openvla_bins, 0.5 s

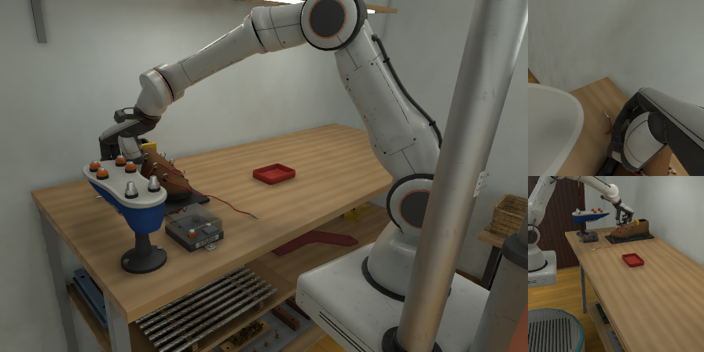R -373 11 955, -5 93 36, -87 -21 43, 0, tips 25 56 155, 27 74 157, 9 63 92, -14 60 82, -31 58 74. Base. Camera 445, 4 -93 -37

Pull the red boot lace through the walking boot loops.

131 147 126 124 91 109 0 128 128 128 128 128 128 128 128 128 128 128 128 128 128 128 128 128 128
